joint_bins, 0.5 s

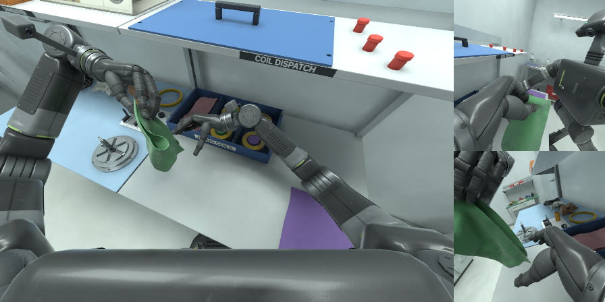R joints 44 14 -47 97 86 -57 21, 384 136 179, -55 66 -51, 70 70 14, 93, tips 15 -8 124, 21 98 126, 4 102 125, -12 103 122, -28 101 104. L joints 60 49 -35 96 146 -95 -8, 325 178 352, -74 -37 -56, -22 92 -32, 0, tips 16 -38 125, 22 -52 126, 4 -48 126, -12 -47 121, -28 -49 109. Torso joints 297. Base. Head 0 54. Camera 83 2 575, 55 0 -83, 0 -100 0

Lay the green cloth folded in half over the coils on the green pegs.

132 131 133 126 134 123 126 249 128 128 128 128 128 128 128 128 128 128 128 128 128 128 128 128 128 128 128 128 128 128 0 128 128 128 128 128 128 128 128 128 128 128 128 128 128 128 128 128 128 128 128 128
